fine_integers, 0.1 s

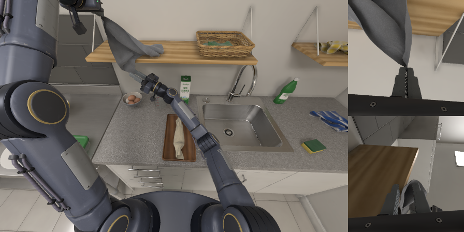R 644 245 355, 28 87 41, -95 30 0, 23. L 655 322 601, 90 1 -43, -1 100 0, 1. Base. Head 3 48. Camera 53 6 694, 67 3 -74, 5 -100 0
64363,24543,35512,-7198,9903,11172,2266,65470,32201,60088,-130,20205,47,137,0,0,0,519,8351

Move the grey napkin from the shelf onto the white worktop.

64395,24558,35488,-7201,9917,11176,1916,65474,32205,60093,-138,20204,56,0,-3,2,1,515,8343
